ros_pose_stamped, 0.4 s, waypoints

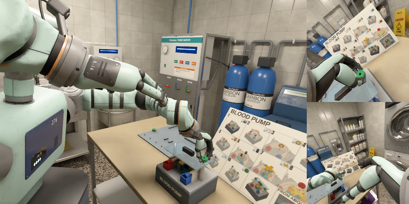R 374 -156 438, 22 80 -56, 96 -29 -4, 81, tips 13 -10 103, 18 89 104, 3 90 105. L 591 71 167, 13 -11 -99, -82 -57 -4, 18, tips 12 -25 104, 20 -55 105, 5 -55 105. Base. Camera 402 -474 516, 1 96 -28, 100 0 5
right_pose: {position: {x: 0.3736, y: -0.1563, z: 0.4376}, orientation: {x: -0.714, y: -0.517, z: -0.367, w: 0.296}}
right_gripper: {position: 0.0806}
right_thumb: {thumb_x: 0.0126, thumb_y: -0.0103, thumb_z: 0.1033}
right_index: {index_x: 0.0178, index_y: 0.0890, index_z: 0.1043}
right_middle: {middle_x: 0.0034, middle_y: 0.0896, middle_z: 0.1053}
left_pose: {position: {x: 0.5907, y: 0.0707, z: 0.1671}, orientation: {x: 0.884, y: -0.461, z: 0.081, w: 0.018}}
left_gripper: {position: 0.0177}
left_thumb: {thumb_x: 0.0125, thumb_y: -0.0246, thumb_z: 0.1042}
left_index: {index_x: 0.0201, index_y: -0.0545, index_z: 0.1051}
left_middle: {middle_x: 0.0048, middle_y: -0.0552, middle_z: 0.1048}
base: {forward: 0.0000, left: 0.0000, turn_left: 0.000}

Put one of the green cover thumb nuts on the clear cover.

right_pose: {position: {x: 0.3737, y: -0.1568, z: 0.4375}, orientation: {x: -0.715, y: -0.517, z: -0.368, w: 0.293}}
left_pose: {position: {x: 0.5904, y: 0.0711, z: 0.1633}, orientation: {x: 0.875, y: -0.476, z: 0.081, w: 0.019}}
left_gripper: {position: 0.0038}
left_thumb: {thumb_x: 0.0137, thumb_y: -0.0398, thumb_z: 0.0999}
left_index: {index_x: 0.0191, index_y: -0.0486, index_z: 0.1034}
left_middle: {middle_x: 0.0045, middle_y: -0.0470, middle_z: 0.1024}
base: {forward: -0.0001, left: 0.0001, turn_left: 0.000}
